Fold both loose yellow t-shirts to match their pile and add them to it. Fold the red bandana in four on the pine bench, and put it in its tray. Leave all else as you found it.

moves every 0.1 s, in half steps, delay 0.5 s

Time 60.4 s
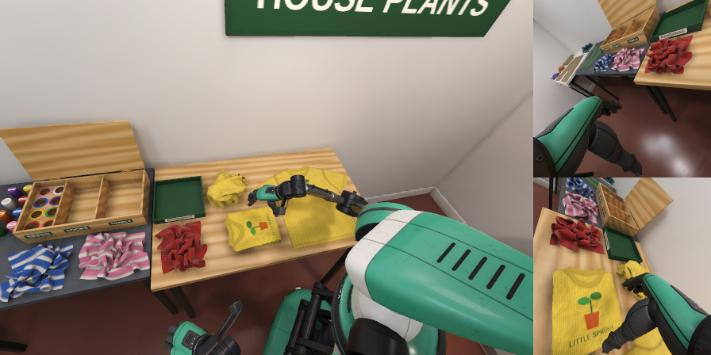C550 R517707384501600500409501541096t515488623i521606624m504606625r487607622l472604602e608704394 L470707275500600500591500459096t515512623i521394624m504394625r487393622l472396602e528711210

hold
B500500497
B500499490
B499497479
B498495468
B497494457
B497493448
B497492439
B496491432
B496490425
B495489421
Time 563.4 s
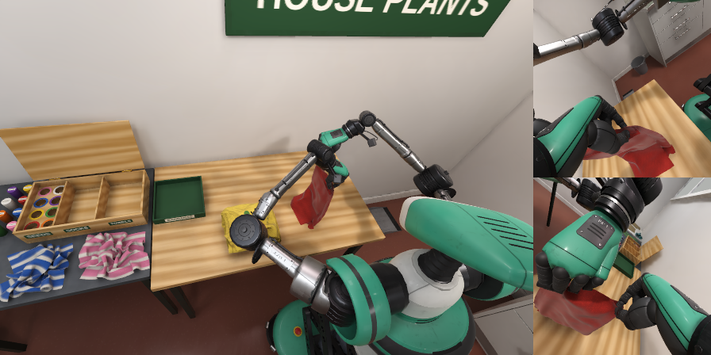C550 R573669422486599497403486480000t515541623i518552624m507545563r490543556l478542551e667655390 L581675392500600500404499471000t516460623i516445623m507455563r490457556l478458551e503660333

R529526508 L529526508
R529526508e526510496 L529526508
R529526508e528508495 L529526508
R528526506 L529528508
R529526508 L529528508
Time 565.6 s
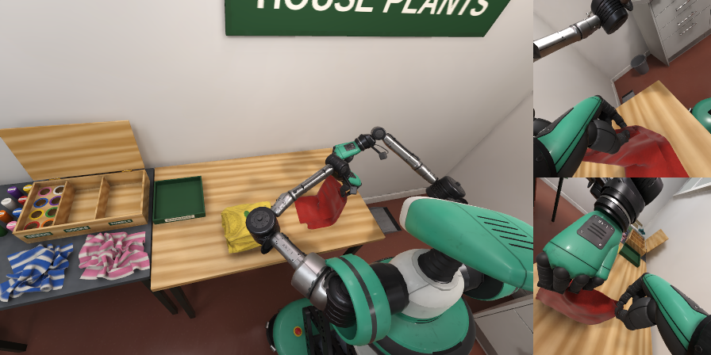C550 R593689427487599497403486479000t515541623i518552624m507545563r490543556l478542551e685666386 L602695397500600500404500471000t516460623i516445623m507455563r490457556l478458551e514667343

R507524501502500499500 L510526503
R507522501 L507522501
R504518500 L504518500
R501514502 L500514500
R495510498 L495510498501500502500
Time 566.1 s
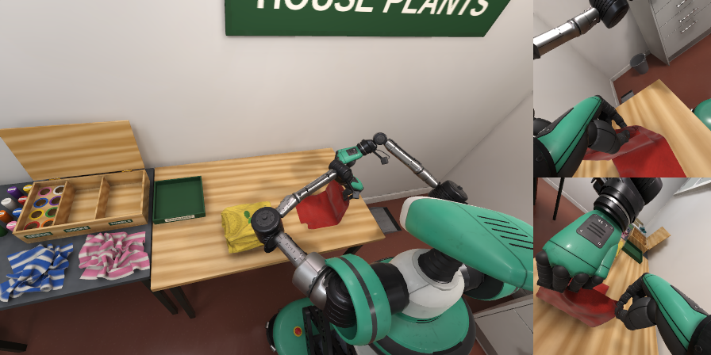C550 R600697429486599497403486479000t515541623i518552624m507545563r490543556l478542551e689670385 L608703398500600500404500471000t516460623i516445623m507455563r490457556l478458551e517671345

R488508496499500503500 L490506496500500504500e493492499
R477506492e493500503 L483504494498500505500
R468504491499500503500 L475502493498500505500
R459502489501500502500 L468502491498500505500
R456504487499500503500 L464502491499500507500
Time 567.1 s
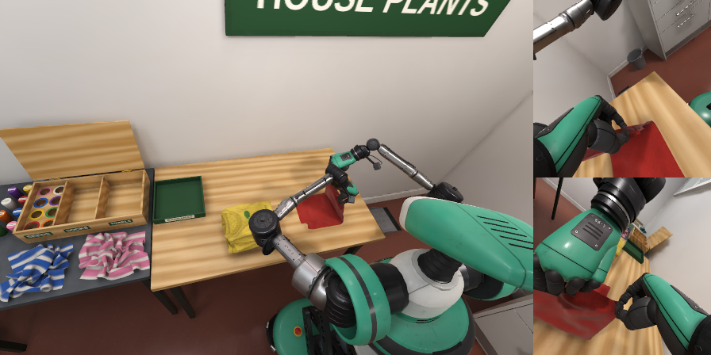C550 R593704427485599497403485479000t515541623i518552624m507545563r490543556l478542551e687673385 L603710397495600499404495471000t516460623i516445623m507455563r490457556l478458551e516672343

R463524489 L468520491499500507500
R463526489500500504500 L470522490499500507500
R464528491 L470524490497500508500
R466530490 L475524491497500508500
R468528491499500503500e480506499 L475522493499500507500
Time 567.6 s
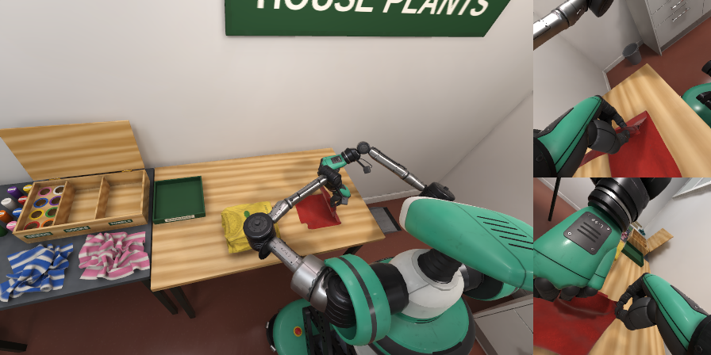C550 R583707425483598496404482479000t515541623i518552624m507545563r490543556l478542551e681675385 L594712395490599497405489471000t516460623i516445623m507455563r490457556l478458551e512672340

R474528493 L477522492499500507500
R475524493501500504500 L480520493
R477524492 L482520492500500504500
R477524492 L481518495500500504500
R478526494499500503500 L483520494498500505500
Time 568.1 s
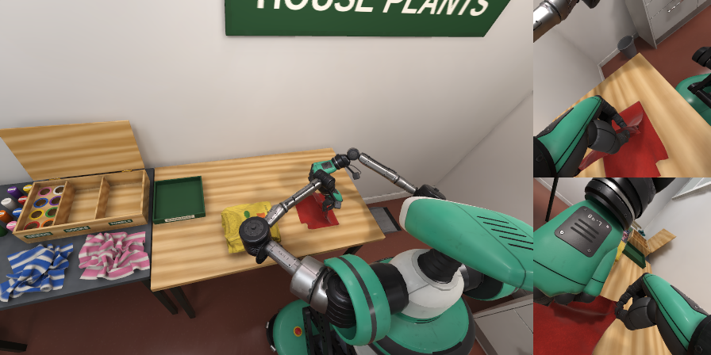C550 R574714422481598496404480479000t515541623i518551624m507545563r490543556l478542551e674678385 L587718393483598495406482471000t516460623i516445623m507455563r490457556l478458551e509673336

R479526496 L483520494
R481524495 L485520495499500503500e493496492
R483522494501500502500 L487518494500500504500
R485524495 L488516496
R488522496499500503500 L491518495499500503500
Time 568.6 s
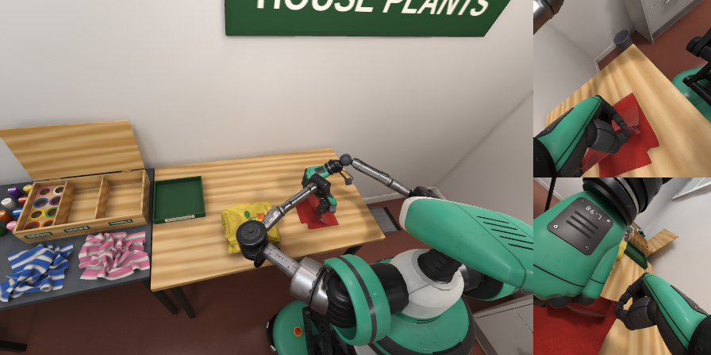C550 R567720420479598496405478479000t515541623i518551624m507545563r490543556l478542551e670680385 L581723391479598494407478472000t516460623i516445623m507455563r490457556l478458551e506673334

R493514499 L495512498499500503500
hold
hold
hold
hold
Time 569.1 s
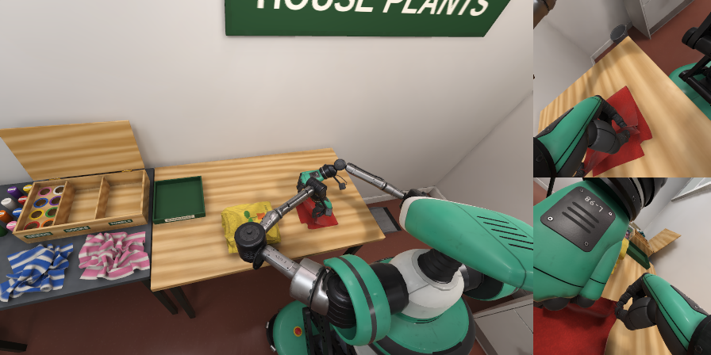C550 R563727419477597495405477479000t515541623i518551624m507545563r490543556l478542551e666684383 L578728390476597493407475472000t516460623i516445623m507455563r490457556l478458551e505673332

R500508500 L500506500
R500514500 L502512499501500497500
R500518500501500497500 L502516499
R500516500 L501516497500500496500
R500514500501500497500 L501516497
R500514500 L501514497501500497500
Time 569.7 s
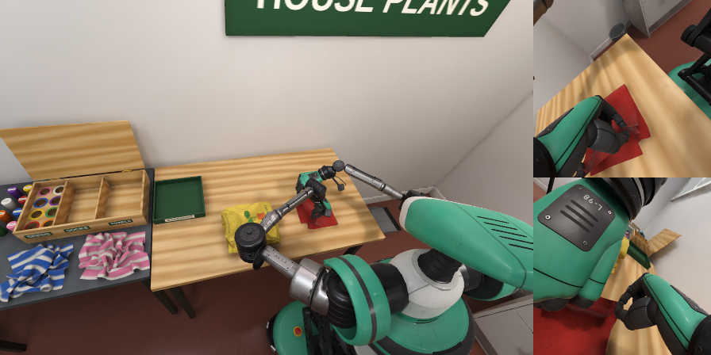C550 R562728419477597495405476480000t515541623i518551624m507545563r490543556l478542551e665685383 L577729390475597493408474472000t516460623i516445623m507455563r490457556l478458551e505674332

R500512500 L502512499501500497500
R502512499501502497500 L502510499501500497500
R500508500 L502508499501500497500
R500506500501500497500 L501506497502500495500
R500506500500500494500 L499506498503500492500
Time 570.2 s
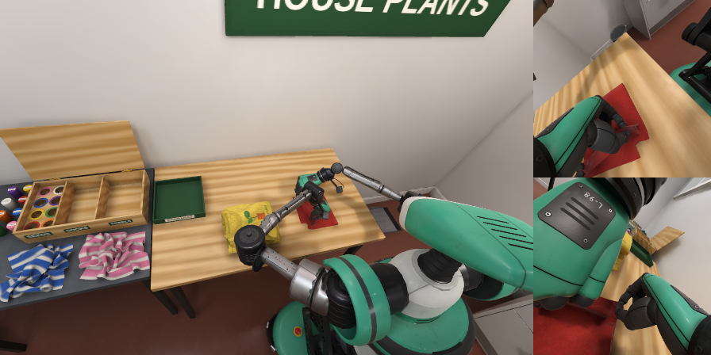C550 R562732419478597496405478479000t515541623i518551624m507545563r490543556l478542551e664686382 L578733390478597493407477472000t516460623i516445623m507455563r490457556l478458551e505676331

R500504500503500490500 L497506499504500488500
R498502501502500488500 L497504499505500485500
R497502499502500488500 L497504497504500483500
R499502498502500488500 L497502497504500483500
R500502500504500490500 L497502499505500485500
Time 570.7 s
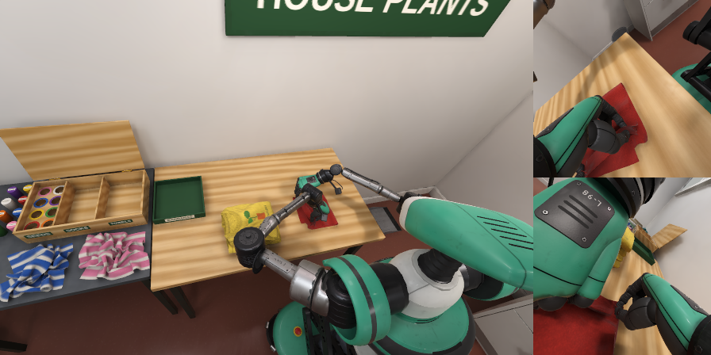C550 R562735419480598496404480480000t515541623i518551624m507545563r490543556l478542551e663686382 L578735390481598494406480471000t516460623i516445623m507455563r490457556l478458551e505677330

hold
R500500500501500497500
hold
R499500498 L499500498
R497500499t500506498i500495498m500500502r500499502l500499501 L497500499
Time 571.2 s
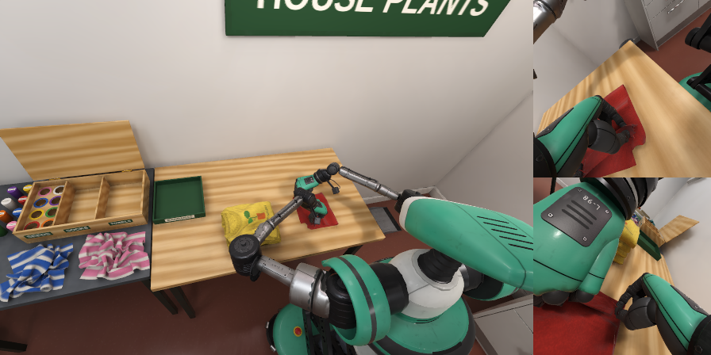C550 R563736419490599498403489479000t515541623i518552624m507545563r490543556l478542551e660684383 L578736389494600498405494471000t516460623i516445623m507455563r490457556l478458551e502679324

Rt500499500i499502500m500499507r500498506l500499503
R497498499t500495502i499506502m500499506r500497507l501497506 L496500500t501495498i501505498m500500502r500501502l500501501
R497498499t500492502i498508502m500499508r500499508l501498507 L495500498t500503501i500498501m500501505r500501503l501502505
Rt500492501i498508502 L495500498t500508502i499493502m500503508r500502508l501503506
R497500499t500496500 L495500498t500510502i499492502m499501509r500502507l501502507
R497500499t500498500m500500502l500500501 Lt500510501i499491501
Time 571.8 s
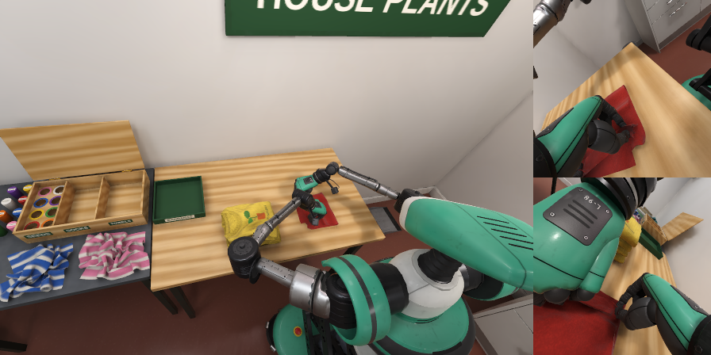C550 R562736419492600499403492479000t515541623i517552624m507545564r490542557l478541551e659683383 L578736389496600499404496471000t515460623i516445623m507455563r490457556l478458551e501679323

R496500500t500499500l500500501 L495498498t499503500i499497500r500501503l500500502
R497500499t500498500 Lt499504500i499496500m500500502l500500501
R497498499t500499500 L496500500t500502500i500498500m500500501
Rt500498500i500502499 L497500499t500505500i500495500
R497500499t500499500 L497500499t500502500i500498500
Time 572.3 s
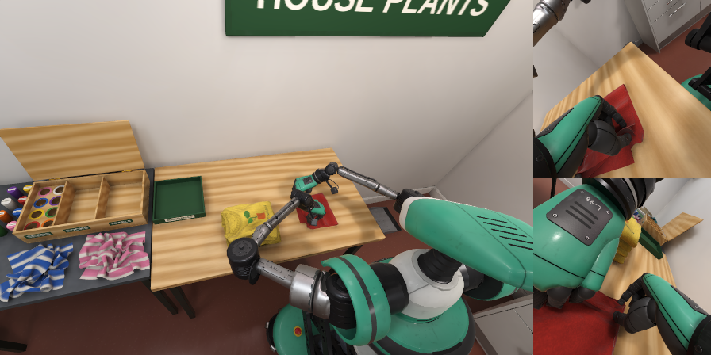C550 R562736419492600499403492479004t515533624i515561626m507543573r490540566l479539559e659683383 L577737389496600499404496471005t515468624i516438625m506457572r490459564l479461558e501679322

Rt500497500i500504500 L497498499t500505500i499495500
hold
hold
Li500499500
hold
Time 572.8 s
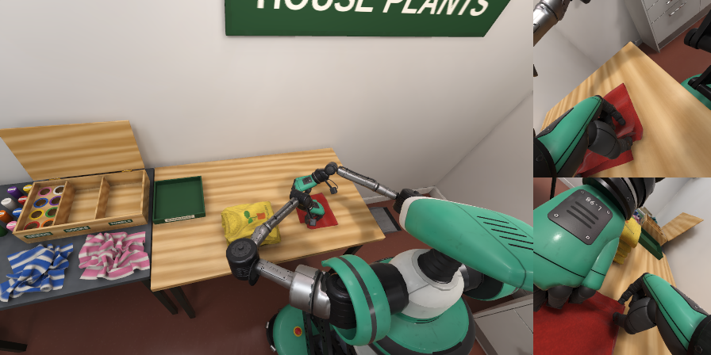C550 R561736419492600499403492479007t515531625i515562625m507543574r490541566l478539560e658683383 L576737389496600499404496471014t515474624i515433625m506456574r490460566l478461559e500679321

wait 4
R500498500
R500496500 L499498498
R500494500 L499494498
R499488498 L500488500
R499484498 L500484500
R500480500 L499480498
R500476500e502484506 L497478499
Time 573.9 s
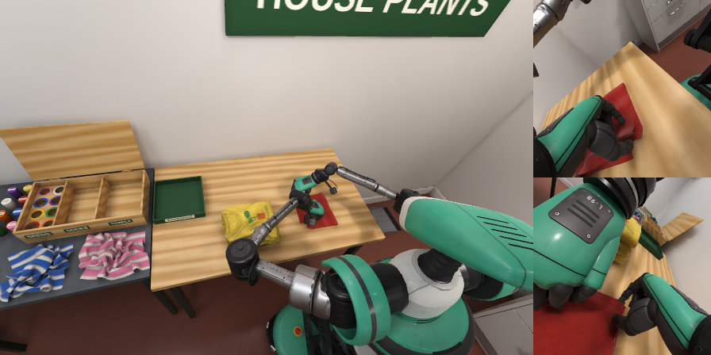C550 R561736419492600499403492479011t515528625i515565626m507543574r490541566l478539560e658683383 L575737389496600499404496471020t515477624i515429625m506456574r490460566l478461559e500679321

R497472499e503482507 L497474499
R497472499 L497472499
R500484500 L499482498
hold
hold
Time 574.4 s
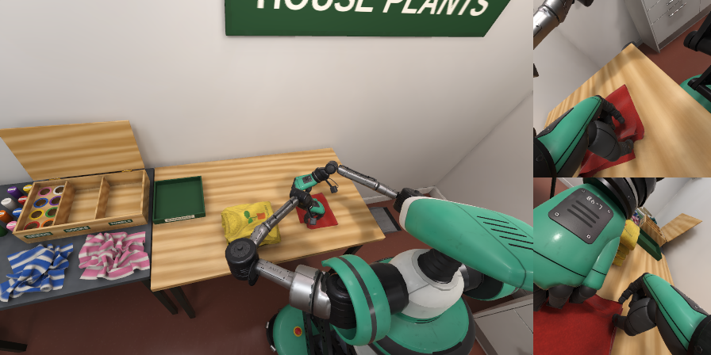C550 R561733419492600499403492479011t515528625i515565626m507543574r490541566l478539560e658682383 L575734389496600499404496471020t515477624i515429625m506456574r490460566l478461559e500678321

hold
L487498501500500504500
L473498502497500510500
L467498505496500512500
L469500504494500513500
